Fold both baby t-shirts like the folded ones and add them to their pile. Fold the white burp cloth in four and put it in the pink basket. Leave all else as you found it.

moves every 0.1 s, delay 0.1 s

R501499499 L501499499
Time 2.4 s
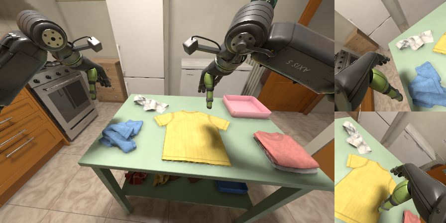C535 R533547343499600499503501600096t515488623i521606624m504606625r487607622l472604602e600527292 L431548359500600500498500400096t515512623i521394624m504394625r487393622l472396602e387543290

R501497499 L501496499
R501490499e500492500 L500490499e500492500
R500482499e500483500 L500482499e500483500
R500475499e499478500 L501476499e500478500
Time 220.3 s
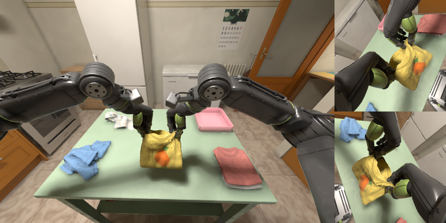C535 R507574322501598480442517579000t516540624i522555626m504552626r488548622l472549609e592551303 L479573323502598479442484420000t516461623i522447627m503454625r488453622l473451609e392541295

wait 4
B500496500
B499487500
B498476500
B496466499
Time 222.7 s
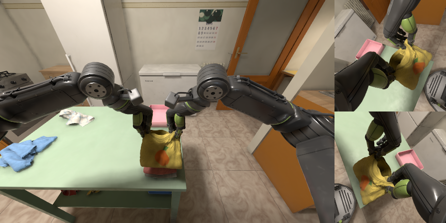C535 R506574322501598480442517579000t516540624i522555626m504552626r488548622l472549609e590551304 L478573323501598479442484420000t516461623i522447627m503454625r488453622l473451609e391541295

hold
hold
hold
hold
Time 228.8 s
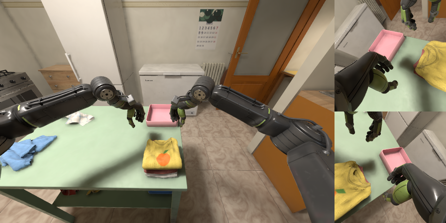C535 R511588355500600491445508583035t515522624i521572625m504572626r488572622l472574610e590560304 L462588355501599490450492414034t515478624i521429625m504429625r488428622l473426609e390549294

L499497499
hold
hold
R500499499501500500500 L501499499
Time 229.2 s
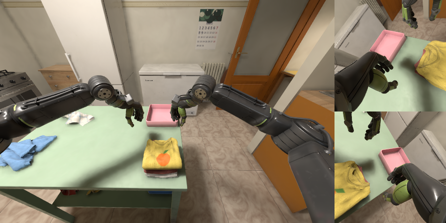C535 R512587355501600491445508583035t515522624i521572625m504572626r488572622l472574610e590559304 L461587355501600491451492413034t515478624i521429625m504429625r488428622l473426609e389549293

B500504500
B500512500
B500521501
L496500499 B500530501
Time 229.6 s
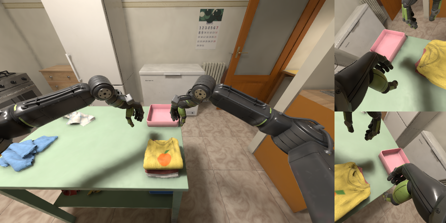C535 R511587355500600492445507583035t515522624i521572625m504572626r488572622l472574610e590559304 L461587355500600491451492413034t515478624i521429625m504429625r488428622l473426609e389549293

B499538501
B499544501
B499549502
B499555502
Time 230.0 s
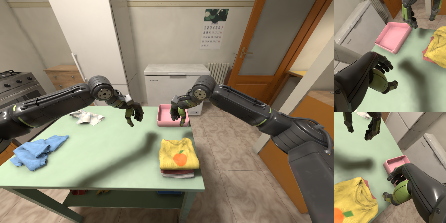C535 R512587355501600492445507583035t515522624i521572625m504572626r488572622l472574610e593559304 L461587355501600491451492413034t515478624i521429625m504429625r488428622l473426609e391549293

B499559502
R499499499 B499563502
B499565503
B499566503
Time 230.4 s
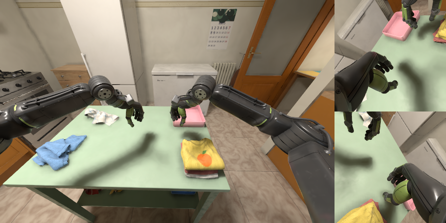C535 R512587355501600492445507583035t515522624i521572625m504572626r488572622l472574610e594559304 L461587355501600491451492413034t515478624i521429625m504429625r488428622l473426609e392549293

B500565502
B500563502
B499561502
B499556502
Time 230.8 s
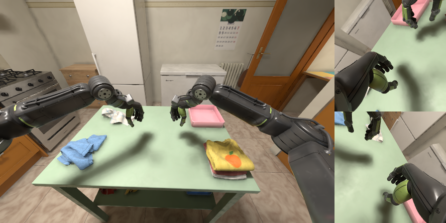C535 R512587355501600492445508583035t515522624i521572625m504572626r488572622l472574610e594559304 L461587355501600491451492413034t515478624i521429625m504429625r488428622l473426609e393549293

B499552502
B499546502
B499540501
B500532501
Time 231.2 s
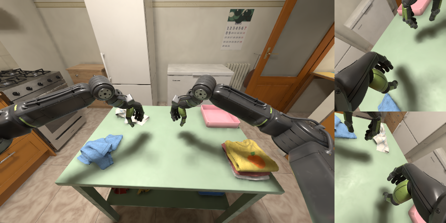C535 R512587355501600492445508583035t515522624i521572625m504572626r488572622l472574610e594559304 L462587355501600491451492413034t515478624i521429625m504429625r488428622l473426609e392549293

B500524501
B500516500
hold
hold
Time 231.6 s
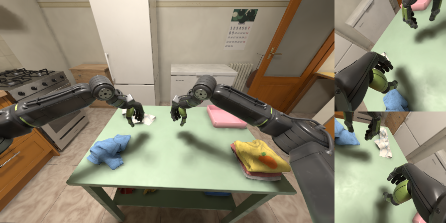C535 R513587355501600492445508583035t515522624i521572625m504572626r488572622l472574610e592559304 L462587355501600490451492413034t515478624i521429625m504429625r488428622l473426609e391549293

hold
hold
hold
hold
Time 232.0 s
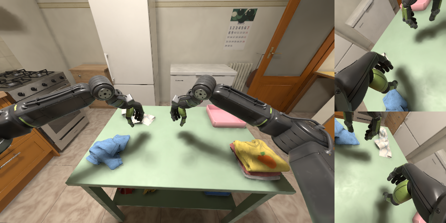C535 R512587355501600492445507583035t515522624i521572625m504572626r488572622l472574610e590559304 L461587355501600491451492413034t515478624i521429625m504429625r488428622l473426609e389549293

hold
hold
hold
L499499500501503500500
L495499500501507500500
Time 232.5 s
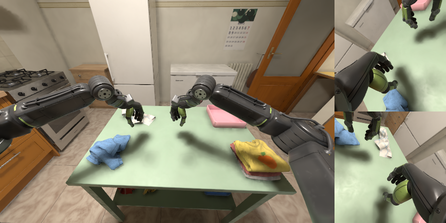C535 R512587355501600492445507583035t515522624i521572625m504572626r488572622l472574610e591559304 L461587355501600491451492413034t515478624i521429625m504429625r488428622l473426609e389549293

L492501501501512499500
L490502502502515499500
L490504502502516500500
L490506502502517500500
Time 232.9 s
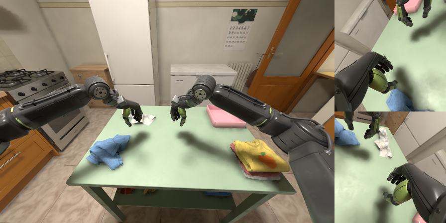C535 R512587355501600492445507583035t515522624i521572625m504572626r488572622l472574610e591559304 L458588355500600492437494422034t515478624i521429625m504429625r488428622l473426609e387551291

L490508502502517499500
L489509502502517499500
L489510502502516499500
L490512502501516500500
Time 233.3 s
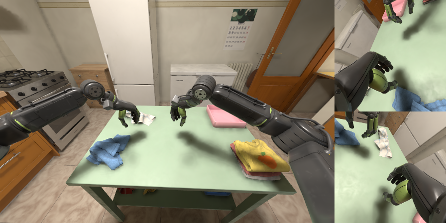C535 R512587355501600492445507583035t515522624i521572625m504572626r488572622l472574610e591559304 L453591357500600495420497440034t515478624i521429625m504429625r488428622l473426609e386555290

L490512501502517500500
L491513501502517500500
L490515501502517500500
L491515502502517499500e505507505
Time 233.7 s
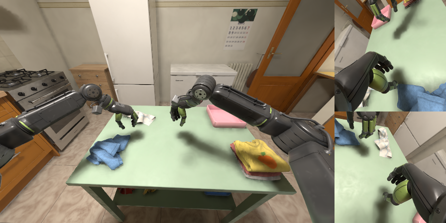C535 R512587355501600492445507583035t515522624i521572625m504572626r488572622l472574610e591559304 L449597358499600498408499461034t515478624i521429625m504429625r488428622l473426609e386559290

L490517502501516499500e506506506
L490520501501516500500
L491525501501517501500
L492528501500516500500
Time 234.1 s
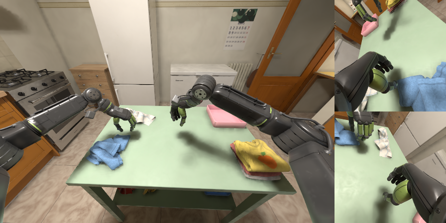C535 R512587355501600492445507583035t515522624i521572625m504572626r488572622l472574610e591559304 L444605359500600500401500485034t515478624i521429625m504429625r488428622l473426609e388562292

L493525501500513500500
L495519500500509500500
L498509500500505501500
hold
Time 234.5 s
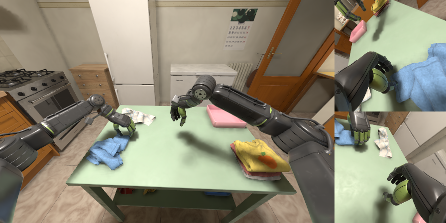C535 R512587355501600492445507583035t515522624i521572625m504572626r488572622l472574610e591559304 L441616360501600500400501504034t515478624i521429625m504429625r488428622l473426609e392567295

hold
hold
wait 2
L500502500
L499506501
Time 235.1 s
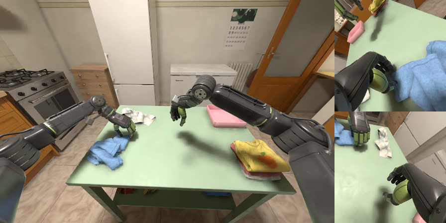C535 R512587355501600492445507583035t515522624i521572625m504572626r488572622l472574610e591559304 L441617360500600500400500506034t515478624i521429625m504429625r488428622l473426609e393568295

L498508501
L498508501501500499500
L499506501
L500504500
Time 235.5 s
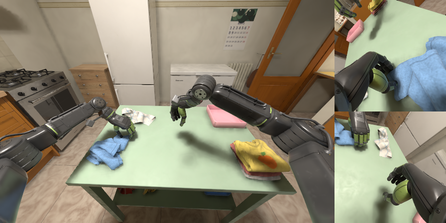C535 R512587355501600492445507583035t515522624i521572625m504572626r488572622l472574610e591559304 L440620361500600500400500505034t515478624i521429625m504429625r488428622l473426609e393569295

L501502499
hold
hold
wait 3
L501502499
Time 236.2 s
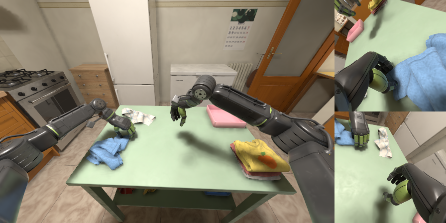C535 R512587355501600492445507583035t515522624i521572625m504572626r488572622l472574610e591559304 L440621362500600501400500505034t515478624i521429625m504429625r488428622l473426609e394570296

hold
L500501498
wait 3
Lt501496500i500504500m500504500r500505500l500505500
hold
Lm500504500r500505500l500505500
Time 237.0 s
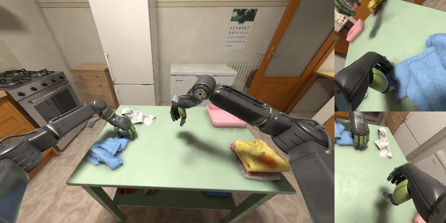C535 R512587355501600492445507583035t515522624i521572625m504572626r488572622l472574610e591559304 L440621361500600501400500505031t515477624i521431625m504431625r488430622l473428609e394570296

Lt500496500i500503500m500504500r500505500l500505500
L501502498t500496500i500503500m500504500r500505500l500505500
Lt500496500i500503500m500504500r500505500l500505500
Lt501495500i500504500m500504500r500505500l500505500
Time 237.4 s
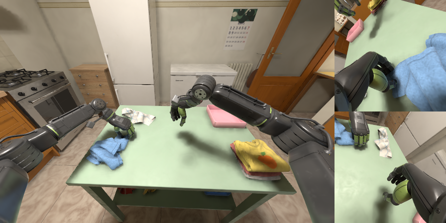C535 R512587355501600492445507583035t515522624i521572625m504572626r488572622l472574610e591559304 L440621361500600501400500505023t514474624i521435625m504435625r488437622l473435609e394570296

L501501499t501495500m500504500r500505500l500505500
Lt501495500i500504500m500504500r500505500l500504500
Lt501495500i500504500m500504500r500505500l500505500
L501502498t500495500m500504500r500505500l500505500
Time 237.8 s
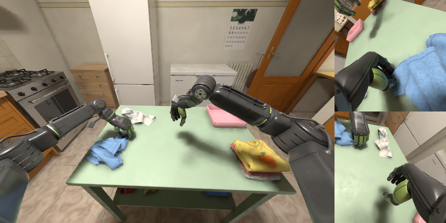C535 R512587355501600492445507583035t515522624i521572625m504572626r488572622l472574610e591559304 L440621362500600501400500505015t515470625i521439625m504440625r488443622l472440609e394570296

Lt500494500i500504500m500504500r500505500l500505500
L501501498t500494500i500504500m500505500r500506500l500505500
Lt501493499i500504500m500505500r500506500l500505500
Lt501493499i500504500m500505500l500505500
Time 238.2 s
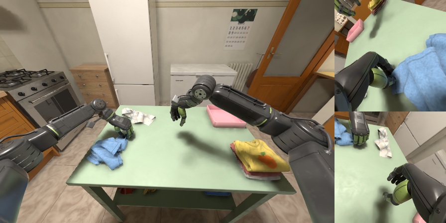C535 R512587355501600492445507583035t515522624i521572625m504572626r488572622l472574610e591559304 L440621362500600501400500505005t514465625i521443625m504445625r488449622l472446609e394570296

Lt501494500i500504500m500505500
Lt500495500i500505500m500505500
L501502498t500499499i500506499m500506499
Li500506499
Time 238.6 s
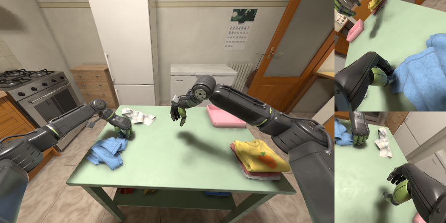C535 R512587355501600492445507583035t515522624i521572625m504572626r488572622l472574610e591559304 L440621362501600501400500505000t515462626i521446626m504448627r488452622l472451609e394570296

L500502499t501495499m500503498
Lt502479493i499509496m500506496
Lt504464484i498516492m501510494
Lt506455475i497522488m501513493
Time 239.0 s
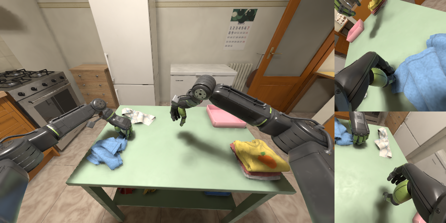C535 R512587355501600492445507583035t515522624i521572625m504572626r488572622l472574610e590559304 L440621362501600501400501505000t515462625i521448626m504450626r488452622l472451609e394570296

Li497523488
Lm500514492
hold
hold
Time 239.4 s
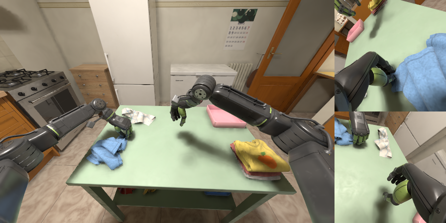C535 R512587355501600492445507583035t515522624i521572625m504572626r488572622l472574610e591559304 L440621362501600501400501505000t515460625i522447626m504449626r488452622l472451609e394570296

Li497525488
hold
hold
Lt507458475
hold
Lm502514492
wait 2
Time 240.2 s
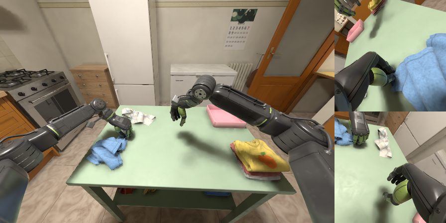C535 R512587355501600492445507583035t515522624i521572625m504572626r488572622l472574610e591559304 L440621362501600501400501505000t514460625i521447626m503449626r488452622l472451609e394570296

Lm500515492
hold
hold
R502499499 L501492497500498500500
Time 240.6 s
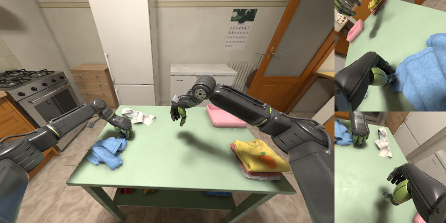C535 R512587355501600492445507583035t515522624i521572625m504572626r488572622l472574610e591559304 L440621362501600501400501505000t514460625i521447626m504449627r488452622l472451609e394570296

R504499499 L502481496500496499500
R506498499 L503467495500495498500
R508498499 L503458493500494498500
R509498498501500501500 L505454492500492497500
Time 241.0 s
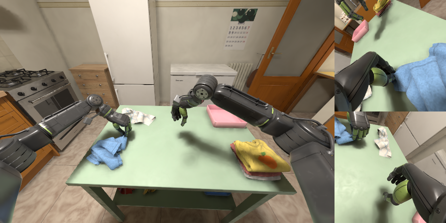C535 R514587355501600492445507583035t515522624i521572625m504572626r488572622l472574610e592559303 L441612360502600501400502499000t514460625i521447626m504449626r488452622l472451609e391568294

R509499498502499501500 L506454493500490496500e490483493
R509498498504498502500 L506454493501488495500e489484491
R509498497506497504500 L507455492502487495500e488487488
R510498496507496505500 L508456492502486494500e488487487
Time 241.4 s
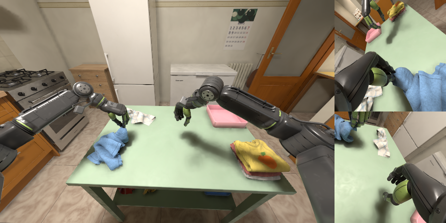C535 R517587355499600496443503582035t515522624i521572625m504572626r488572622l472574610e595560301 L443593357508600502402508484000t514460625i521447626m504449626r488453622l472451609e386561290

R511499496508496504500 L509455492502486493500
R511498496508496504500 L509455492502486494500
R511499496507496505500 L510455492503486494500
R511499496507497505500 L511456493503485494500
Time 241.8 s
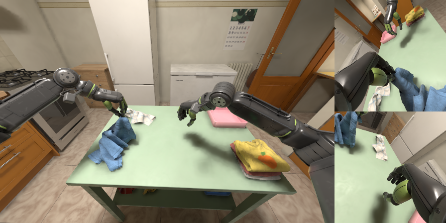C535 R521586354492599507439489578035t515522624i521572625m504572626r488572622l472574610e603563296 L447574355516598508408518464000t514459625i521447626m504449627r488453622l472451609e381556284

R510499495507497504500 L512456494502485493500
R510499495507496504500 L513456495502486493500e499484497
R510499496507496504500 L514456496503486494500
R509499496506497504500 L515456497505486494500
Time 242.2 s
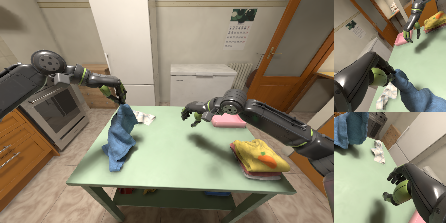C535 R525586353485597517436477573035t515522624i521572625m504572626r488572622l472574610e610566289 L452555353523596516420528447000t514459625i521447626m504449627r488453622l472451609e380550282

R509499496504498504500 L515457499506486494500
R508500496503498503500 L516458500507487494500i497525487
R508499497503498503500 L517458500507487495500
R508499497503498503500 L518458501507487495500e510479507
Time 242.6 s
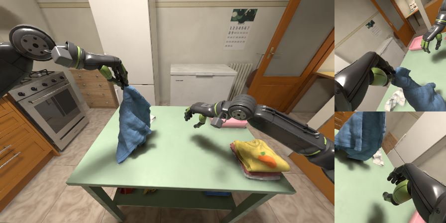C535 R528586352479595522435469569035t515522624i521572625m504572626r488572622l472574610e615568284 L458537353526592530435540435000t514459625i522447626m504449627r488453622l472451609e381543283

R508499497503497503500 L519459501507487495500e512476507
R507500497503497503500 L521460502507487494500
R507500497503498503500 L521460503507487494500
R507499497503498503500 L522460505507488495500
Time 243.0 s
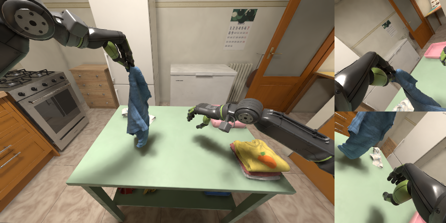C535 R531586352474593526434463565035t515522624i521572625m504572626r488572622l472574610e618570279 L467520355526586543452551429000t514459624i522447626m504449627r488453622l472451609e386534286

R506499497503498503500 L521463505507488495500
R504499497502499502500 L518470504506490496500
R502499497502499502500 L513478503505493497500
R501499498 L506488501503496498500
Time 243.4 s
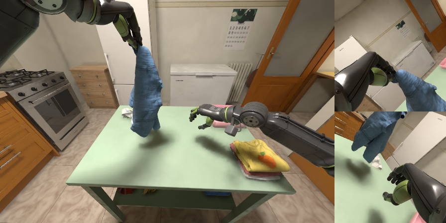C535 R533586351470591528434458563035t515522624i521572625m504572626r488572622l472574610e620570275 L475505358524580555467560427000t514459624i522447626m504449627r488453622l472451609e395525291

L501496500
hold
hold
hold
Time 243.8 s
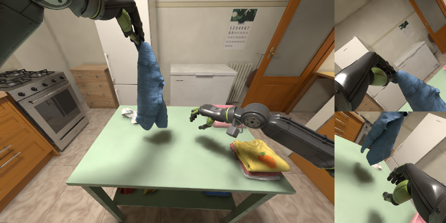C535 R533586351469590529434457562035t515522624i521572625m504572626r488572622l472574610e621570274 L476504359524579557469561427000t514459624i522447626m504449627r488453622l472451609e397523292

hold
R499499499 L499499498
L498499498
hold
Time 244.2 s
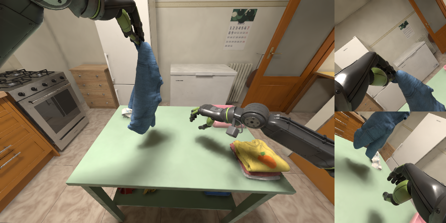C535 R533586351469590529434457562035t515522624i521572625m504572626r488572622l472574610e621570274 L476504358524579557469561427000t514459624i522447626m504449627r488453622l472451609e397523291

R499499499
hold
hold
hold
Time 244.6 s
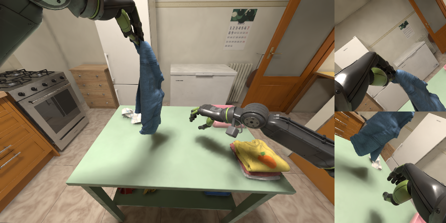C535 R533587351469590529434457562035t515522624i521572625m504572626r488572622l472574610e621571274 L476504358524579557469561427000t514459624i522447626m504449627r488453622l472451609e397523291

hold
hold
hold
hold
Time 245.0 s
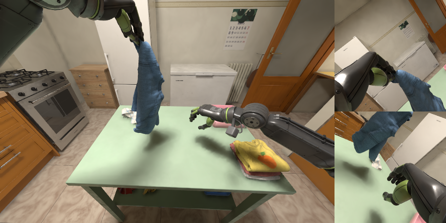C535 R533587351469590529434457562035t515522624i521572625m504572626r488572622l472574610e621571274 L476504358524579557469561427000t514459624i522447626m504449627r488453622l472451609e397523291

hold
hold
hold
hold
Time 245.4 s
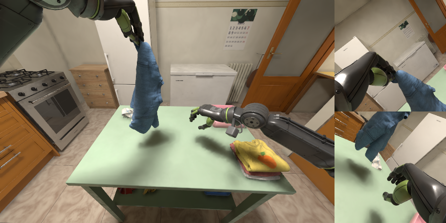C535 R533587351469590529434457562035t515522624i521572625m504572626r488572622l472574610e621571274 L476504358524579557469561427000t514459624i522447626m504449627r488453622l472451609e397523291

hold
hold
hold
hold
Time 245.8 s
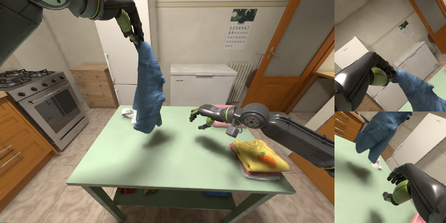C535 R533587351469590529434457562035t515522624i521572625m504572626r488572622l472574610e621571274 L476504358524579557469561427000t514459624i522447626m504449627r488453622l472451609e397523291

hold
hold
hold
hold
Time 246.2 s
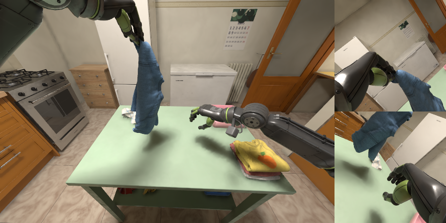C535 R533587351469590529434457562035t515522624i521572625m504572626r488572622l472574610e621571274 L476504358524579557469561427000t514459624i522447626m504449627r488453622l472451609e397523291

hold
hold
hold
hold
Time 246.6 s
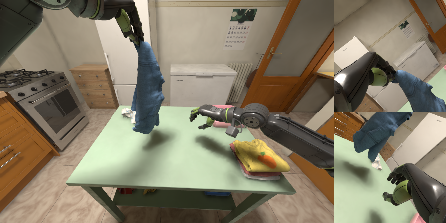C535 R533587351469590529434457562035t515522624i521572625m504572626r488572622l472574610e621571274 L476504358524579557469561427000t514459624i522447626m504449627r488453622l472451609e397523291

hold
hold
hold
hold
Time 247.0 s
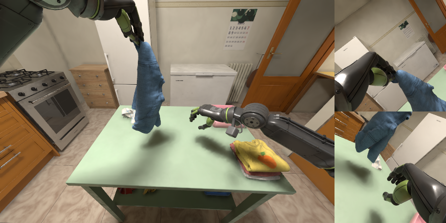C535 R533587351469590529434457562035t515522624i521572625m504572626r488572622l472574610e621571274 L476504358524579557469561427000t514459624i522447626m504449627r488453622l472451609e397523291

hold
hold
hold
hold
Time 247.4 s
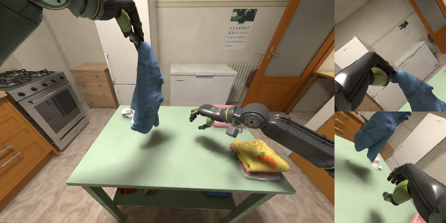C535 R533587351469590529434457562035t515522624i521572625m504572626r488572622l472574610e621571274 L476504358524579557469561427000t514459624i522447626m504449627r488453622l472451609e397523291

hold
hold
hold
hold
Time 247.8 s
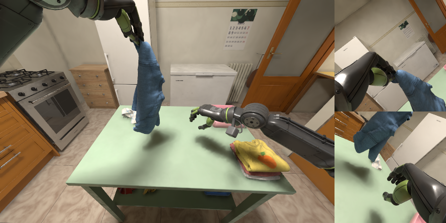C535 R533587351469590529434457562035t515522624i521572625m504572626r488572622l472574610e621571274 L476504358524579557469561427000t514459624i522447626m504449627r488453622l472451609e397523291

hold
R503498498499501499500 L499500498500502501500
R507498497499502499500 L498502497500505501500
R511497497499504499500 L497503496499509501500
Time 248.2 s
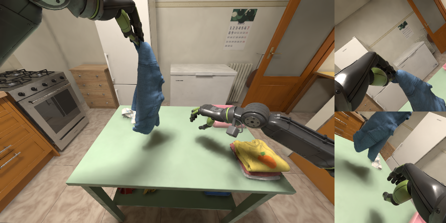C535 R534586350470591529434458563035t515522624i521572625m504572626r488572622l472574610e621570274 L476504358524579556467561428000t514459624i522447626m504449627r488453622l472451609e397523291

R514497497498505499500 L496504494499512501500e491508496
R515496497498505499500 L495505494499512501500
R515496496498505499500 L496505494499512502500
R516497497498505499500 L497505495499512502500
